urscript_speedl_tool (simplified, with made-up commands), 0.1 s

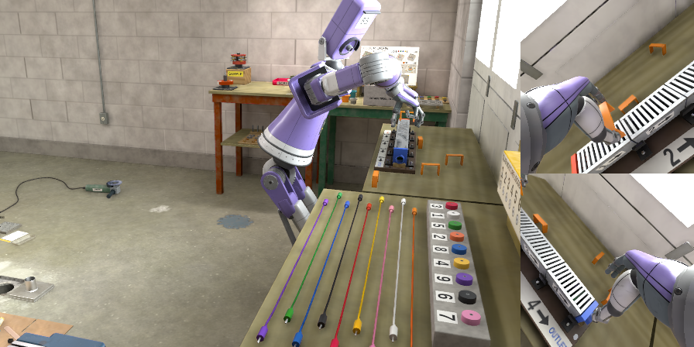R 571 425 1949, 0 100 0, 100 0 9, 81, tips 15 -1 124, 24 95 125, 6 95 125, -10 40 65. L 696 461 2354, 0 100 -3, -91 1 42, 41, tips 15 -8 124, 15 -83 125, 6 -45 63, -10 -43 56. Base. Camera 1499, 0 31 95, 100 0 0

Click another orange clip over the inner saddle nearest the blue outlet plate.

right: speedl(in_tool([-0.187, -0.120, -0.006, -0.01, 0.02, -0.90]), a=5)
right: rq_move(38)
right: set_thumb([0.000, 0.000, 0.000])
right: set_index([0.000, 0.000, 0.000])
right: set_middle([0.000, 0.000, 0.000])
right: set_ring([0.000, 0.000, 0.000])
left: speedl(in_tool([0.009, 0.019, 0.007, -0.04, 0.04, -0.09]), a=5)
left: rq_move(186)
left: set_thumb([0.000, 0.000, 0.000])
left: set_index([0.000, 0.000, 0.000])
left: set_middle([0.000, 0.000, 0.000])
left: set_ring([0.000, 0.000, 0.000])
set_base([0.000, 0.000, 0.00])
